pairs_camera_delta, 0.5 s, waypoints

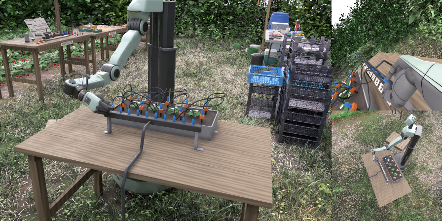R -280 -16 1569, 83 31 46, 30 44 -85, 0, tips 22 43 128, 25 66 131, 8 54 76, -14 51 68. Base. Camera 1507, 3 -93 -38

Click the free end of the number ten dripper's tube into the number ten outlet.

position x=-1 y=+8 z=+3 thumb thumb_x=+5 thumb_y=+23 thumb_z=-12 index index_x=+5 index_y=-22 index_z=-16 middle middle_x=+0 middle_y=+0 middle_z=+0 ring ring_x=+0 ring_y=+0 ring_z=+0 | base forward=+0 left=+0 turn_left=+0.0
